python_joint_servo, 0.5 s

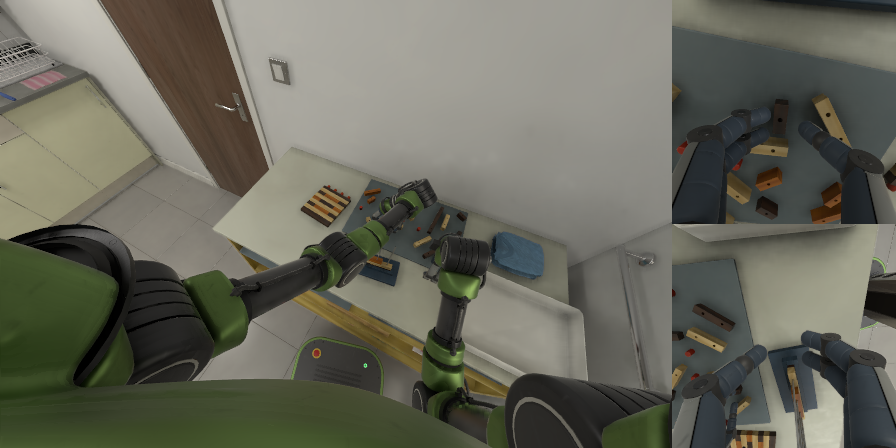R joints -4 -7 140 -12 -95 -166, 418 -219 155, 0 0 -100, -97 26 0, 34, tips 0 -26 146, 12 25 147, -12 25 147. L joints -36 44 46 -37 -107 -70, 608 -79 50, 0 0 -100, 16 99 -1, 28, tips 0 23 145, 12 -22 147, -12 -22 147. Torso joints 678. Base. Camera 102 13 800, 53 12 -84, 21 -98 0
right.servo_j([-0.074, -0.122, 2.446, -0.212, -1.650, -2.894])
right.gripper.move(0.034)
right.move_thumb(0.000, -0.026, 0.146)
right.move_index(0.012, 0.025, 0.147)
right.move_middle(-0.012, 0.025, 0.147)
left.servo_j([-0.620, 0.776, 0.806, -0.643, -1.863, -1.217])
left.gripper.move(0.028)
left.move_thumb(0.000, 0.023, 0.145)
left.move_index(0.012, -0.022, 0.147)
left.move_middle(-0.012, -0.022, 0.147)
torso.move(0.678)
base.move(0.000, 0.000, 0.000)

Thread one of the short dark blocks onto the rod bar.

right.move_index(0.012, 0.026, 0.147)
left.servo_j([-0.628, 0.803, 0.687, -0.629, -1.791, -1.161])
left.gripper.move(0.012)
left.move_thumb(0.000, 0.016, 0.145)
left.move_index(0.012, -0.011, 0.147)
left.move_middle(-0.012, -0.013, 0.147)
